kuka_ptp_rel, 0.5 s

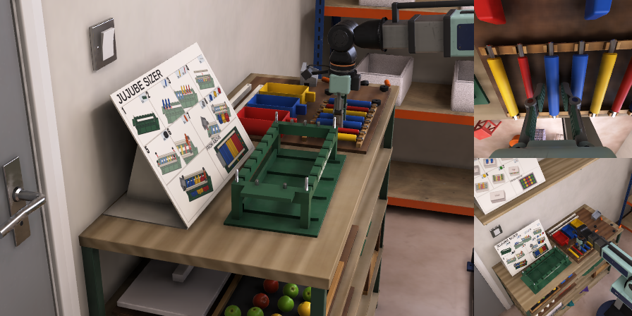R joints 97 83 62 47 0 -83 -7, -19 -561 885, 0 0 -100, -100 0 0, 30. Torso joints 690. Base. Camera 1658 -281 1526, -87 -29 -41, -32 95 -1

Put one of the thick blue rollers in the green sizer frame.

GRIP(0.0)
